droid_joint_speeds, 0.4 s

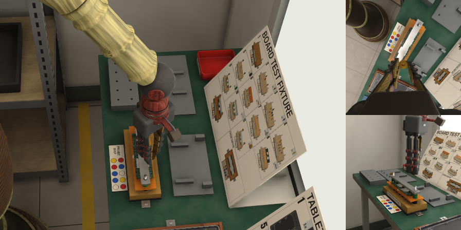R joints 38 17 37 91 1 35 -130, 463 -330 155, 0 1 -100, 100 3 0, 25. Torso joints 266. Camera -51 -949 1386, 41 44 -80, 79 -61 7

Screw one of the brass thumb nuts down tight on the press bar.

[0.16, 0.03, 0.06, 0.03, -0.01, -0.13, -0.32, 1.00, 0.000]
